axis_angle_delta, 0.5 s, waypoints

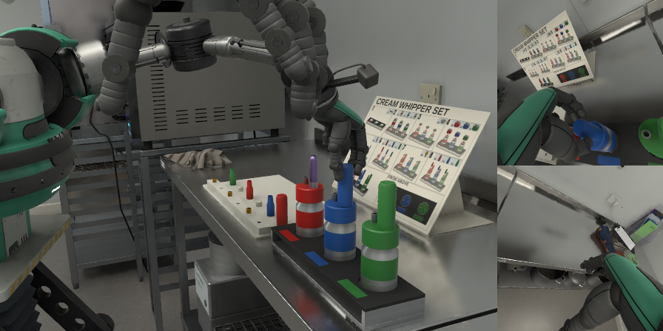R 339 -404 398, -1 0 -100, 98 -19 -1, 96, tips 15 -12 123, 21 106 124, 4 106 125, -13 107 122, -28 104 102. L 561 106 206, 1 -2 -100, -71 -71 1, 32, tips 15 -23 124, 24 -70 125, 6 -70 125, -10 -40 66, -22 -40 60. Base. Camera 351 -692 426, 5 97 -25, 100 -6 -3

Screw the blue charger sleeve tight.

right position: 0.0 0.1 0.0
left position: -0.1 -0.1 -0.1; rotation: 0.02 0.03 1.00 20.5; gripper: 3.2; thumb: 0.0 0.0 0.0; index: 0.0 0.0 0.0; middle: 0.0 0.0 0.0; ring: 0.0 0.0 0.0; little: 0.0 0.0 0.0
base: 0.0 0.0 0.0
